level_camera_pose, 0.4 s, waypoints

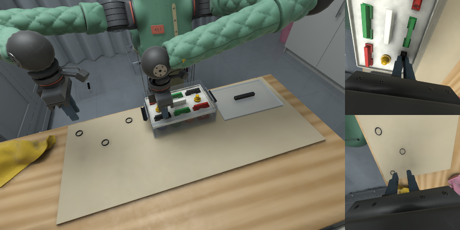R -336 405 392, 0 100 0, 28 0 -96, 24. L -66 496 455, 0 100 0, 28 0 -96, 7. Camera 587, -6 74 67, 100 8 0
R416601348500600500528500404024 L484624364500600500528500404007

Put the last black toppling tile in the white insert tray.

L484624364500600500528500404018
